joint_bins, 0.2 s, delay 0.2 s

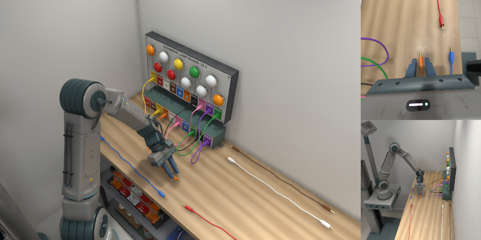R joints -39 23 -23 126 -36 46 131, 443 7 32, 6 -57 -82, -99 -10 1, 22. Torso joints 453. Base. Camera -46 -487 960, 54 50 -68, 69 -72 1

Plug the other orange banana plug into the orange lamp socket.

128 129 128 128 128 127 129 50 128 128 128 128
